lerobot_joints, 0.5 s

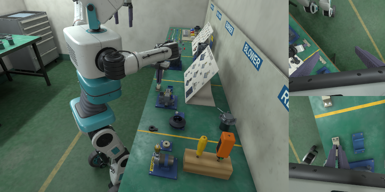R joints 90 -1 -110 66 -82 72 39, 500 34 54, 1 0 -100, 44 -90 0, 8. L joints 155 54 -125 95 -53 108 -126, 379 330 425, 0 0 -100, -32 95 0, 128. Torso joints 380. Base. Camera -195 -845 713, 44 68 -58, 84 -54 0
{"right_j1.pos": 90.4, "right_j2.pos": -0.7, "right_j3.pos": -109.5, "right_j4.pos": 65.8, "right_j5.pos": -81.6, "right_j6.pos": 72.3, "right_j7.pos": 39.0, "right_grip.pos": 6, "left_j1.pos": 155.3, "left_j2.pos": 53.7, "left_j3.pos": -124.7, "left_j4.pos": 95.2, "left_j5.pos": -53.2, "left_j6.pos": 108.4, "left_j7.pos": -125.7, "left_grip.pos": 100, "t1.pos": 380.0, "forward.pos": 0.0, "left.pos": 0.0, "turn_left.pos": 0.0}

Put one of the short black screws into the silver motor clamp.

{"right_j1.pos": 100.4, "right_j2.pos": 15.7, "right_j3.pos": -109.9, "right_j4.pos": 86.2, "right_j5.pos": -78.5, "right_j6.pos": 74.1, "right_j7.pos": 51.8, "right_grip.pos": 0, "left_j1.pos": 155.3, "left_j2.pos": 53.7, "left_j3.pos": -124.7, "left_j4.pos": 95.1, "left_j5.pos": -53.2, "left_j6.pos": 108.4, "left_j7.pos": -125.8, "left_grip.pos": 100, "t1.pos": 379.7, "forward.pos": -0.2, "left.pos": -0.1, "turn_left.pos": 0.0}
